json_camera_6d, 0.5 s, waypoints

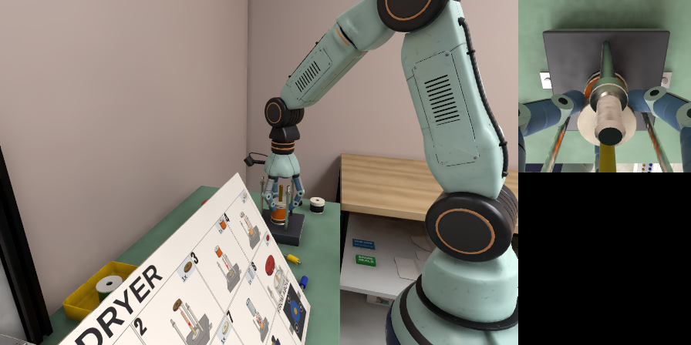R 57 86 818, -2 94 34, 70 -23 67, 40, tips 0 -27 146, 25 14 146, -24 14 146. Base. Camera 448, 3 -94 -35
{"arm": {"position": [0.057, 0.086, 0.818], "rotation": [-0.712, -0.253, 0.655, 0.702, -0.232, 0.674], "gripper": 0.040, "thumb": [0.000, -0.027, 0.146], "index": [0.025, 0.014, 0.146], "middle": [-0.024, 0.014, 0.146]}, "base": [0.000, 0.000, 0.000]}

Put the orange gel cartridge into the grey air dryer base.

{"arm": {"position": [0.057, 0.091, 0.819], "rotation": [-0.712, -0.255, 0.654, 0.702, -0.231, 0.674], "gripper": 0.025, "thumb": [0.000, -0.024, 0.145], "index": [0.020, 0.011, 0.144], "middle": [-0.019, 0.011, 0.144]}, "base": [0.000, 0.000, 0.000]}
